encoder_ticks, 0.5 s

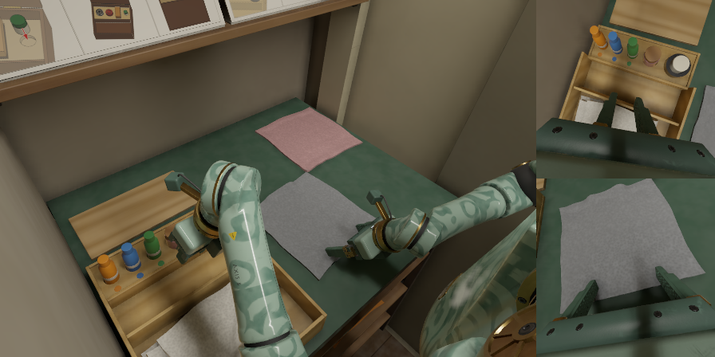R joints 24 26 -75 109 16 -96 -72, 377 -81 818, 64 -1 -77, -2 -100 0, 100. L joints 24 13 -15 109 52 -136 -112, 493 258 952, 36 20 -91, 10 -98 -17, 30. Torso joints 402. Base. Camera 135 416 1495, 53 -50 -69, -66 -75 4
2326,2340,1197,3285,2234,956,1230,100,2323,2194,1875,3287,2639,502,778,30,402,0,0,2048

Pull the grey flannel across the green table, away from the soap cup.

2339,2328,1312,3331,2502,800,1175,90,2324,2100,1903,3253,2615,464,903,45,402,0,0,2048
